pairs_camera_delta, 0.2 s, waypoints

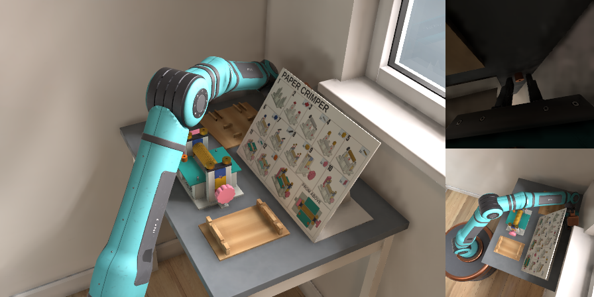R 257 -53 1550, 56 83 0, 73 -49 48, 27. Camera 903, 0 -80 -60

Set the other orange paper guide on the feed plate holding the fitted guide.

position x=+0 y=+0 z=+0 grip=-27
